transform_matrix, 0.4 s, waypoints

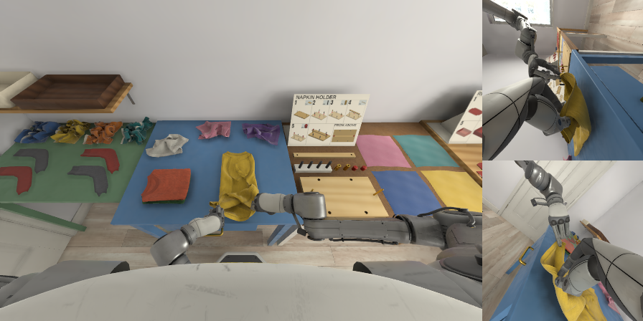R 353 -62 870, 21 31 -93, 11 93 34, 0, tips 17 43 133, 18 59 134, 7 48 67, -11 47 60. L 350 98 869, 80 -6 -59, -6 98 -18, 0, tips 17 -41 134, 18 -57 135, 7 -49 67, -11 -46 61. Base. Head 0 54. Camera 125 0 1529, 59 0 -81, 0 -100 0
right matrix: -0.972 0.112 0.208 0.353 0.175 0.933 0.314 -0.062 -0.159 0.341 -0.926 0.870; gripper: 0.000; thumb: 0.017 0.043 0.133; index: 0.018 0.059 0.134; middle: 0.007 0.048 0.067; ring: -0.011 0.047 0.060
left matrix: -0.593 -0.057 0.803 0.350 -0.176 0.982 -0.061 0.098 -0.786 -0.178 -0.592 0.869; gripper: 0.000; thumb: 0.017 -0.041 0.134; index: 0.018 -0.057 0.135; middle: 0.007 -0.049 0.067; ring: -0.011 -0.046 0.061
base: 0.000 0.000 0.000
head: 0.001 0.943

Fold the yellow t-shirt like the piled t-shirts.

right matrix: -0.979 0.003 0.202 0.333 0.078 0.928 0.365 -0.062 -0.187 0.374 -0.909 0.832; thumb: 0.018 0.055 0.129; index: 0.020 0.046 0.129; middle: 0.007 0.048 0.068; ring: -0.011 0.046 0.061
left matrix: -0.540 -0.044 0.840 0.331 -0.176 0.982 -0.062 0.097 -0.823 -0.181 -0.539 0.831; thumb: 0.019 -0.057 0.128; index: 0.021 -0.043 0.129; ring: -0.011 -0.045 0.062
